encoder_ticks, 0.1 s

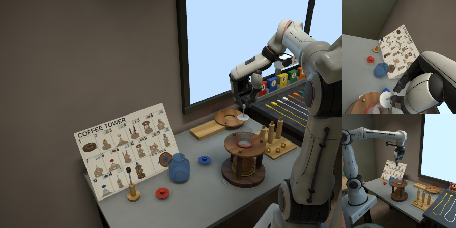R joints 55 -10 105 6 101 -121, 388 -230 368, 1 0 -100, 86 52 0, 0, tips 21 50 176, 23 78 178, 9 64 89, -15 61 79, -31 59 72. Torso joints 396. Base. Camera -84 663 935, 59 -62 -52, -75 -66 -7
2671,1931,3240,2118,3195,674,0,21,50,176,23,78,178,9,64,89,-15,61,79,-31,59,72,396,0,0,2048

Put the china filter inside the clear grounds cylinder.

2698,1965,3243,2128,3168,658,0,22,57,174,24,71,175,9,64,89,-15,62,79,-30,59,73,396,0,0,2048
